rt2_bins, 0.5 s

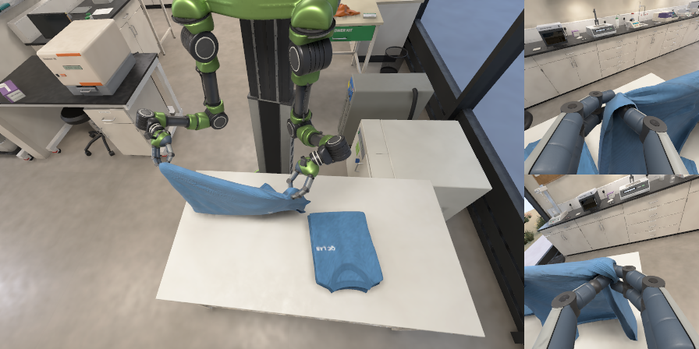R 494 -275 1197, 79 42 -44, 36 -91 -22, 0, tips 0 -9 145, 12 5 147, -12 4 146. L 462 280 1190, 89 -22 -41, -30 -94 -15, 0, tips 0 4 145, 12 -4 147, -12 -2 147. Base. Camera 881 373 1960, -50 -25 -83, -34 94 -8

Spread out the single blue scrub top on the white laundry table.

0 163 134 103 113 133 141 255 128 128 128 128 128 128 128 128 128 151 133 105 152 123 112 255 128 128 128 128 128 128 128 128 128 128 128 128
